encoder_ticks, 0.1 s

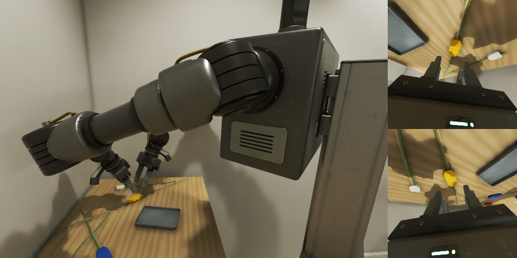R joints 85 -7 -124 68 -29 9 88, 551 123 78, 5 46 -88, -99 10 0, 52. L joints 63 32 -73 76 -71 2 31, 555 171 79, -5 -47 -88, 99 -10 0, 52. Torso joints 818. Base. Camera -96 552 500, 62 -75 -24, -77 -64 2
3014,1968,636,2821,1719,2146,3053,52,2767,2411,1215,2911,1244,2069,2401,52,818,0,0,2048

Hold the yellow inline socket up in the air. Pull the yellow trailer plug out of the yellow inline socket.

3013,1967,636,2819,1719,2146,3053,52,2764,2413,1216,2914,1246,2066,2406,52,818,0,0,2048
